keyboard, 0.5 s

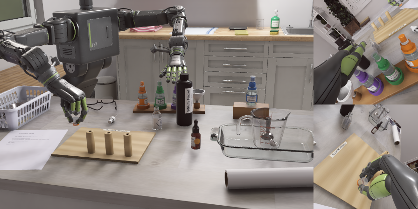R -275 421 1107, 0 100 0, 99 0 -17, 12, tips 15 32 124, 25 60 126, 6 59 125, -10 40 61, -21 40 55. L 53 420 1432, -2 95 -31, 10 31 95, 29, tips 56 -104 74, 27 -143 97, 5 -153 102, -17 -145 97, -40 -122 85. Base. Camera 512, -1 32 95, 100 3 0

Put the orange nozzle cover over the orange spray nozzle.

R> d60 r31 w92 q1 x12 thumb 1 5 -2 index -1 -3 -1 middle 0 -2 -1 ring 0 1 -2 little -1 1 -3 L> x1
